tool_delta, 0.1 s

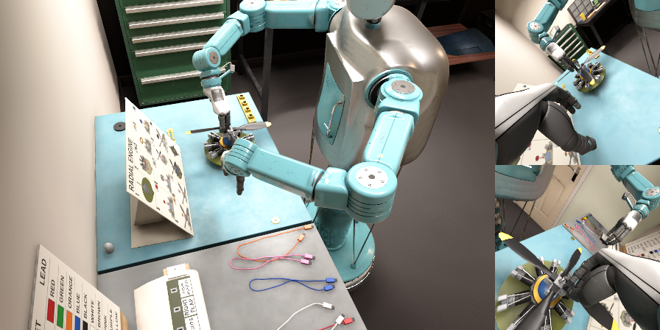R -70 822 972, 1 100 2, 32 2 -95, 8, tips 16 35 124, 21 58 125, 4 58 126. L -24 788 696, 0 100 0, 36 0 -93, 63, tips 15 -8 125, 22 -86 126, 4 -85 125. Base. Camera 962, 1 72 69, 100 -2 0

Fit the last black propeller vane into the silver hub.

R500500502501502496492t501515495i499490496m500494497 L500500500500500500501t500501500i500500500m500500500 B500500500
